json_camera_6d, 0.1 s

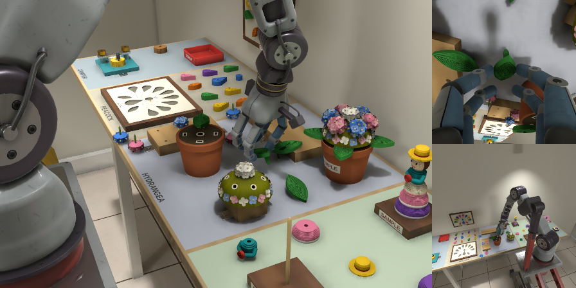R 82 2 1085, -13 72 68, -73 39 -56, 30, tips 18 -22 146, 18 25 146, -18 20 145, -18 -20 145. Base. Camera 585, -4 -87 -48
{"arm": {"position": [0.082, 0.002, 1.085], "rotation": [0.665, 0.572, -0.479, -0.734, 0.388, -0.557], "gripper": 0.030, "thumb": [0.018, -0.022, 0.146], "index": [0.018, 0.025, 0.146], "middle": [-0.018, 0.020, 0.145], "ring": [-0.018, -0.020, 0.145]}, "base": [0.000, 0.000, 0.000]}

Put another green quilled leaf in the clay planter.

{"arm": {"position": [0.080, -0.012, 1.076], "rotation": [0.900, 0.328, -0.288, -0.433, 0.586, -0.685], "gripper": 0.015, "thumb": [0.018, -0.018, 0.145], "index": [0.018, 0.019, 0.145], "middle": [-0.018, 0.020, 0.145], "ring": [-0.018, -0.019, 0.145]}, "base": [0.000, 0.000, 0.000]}
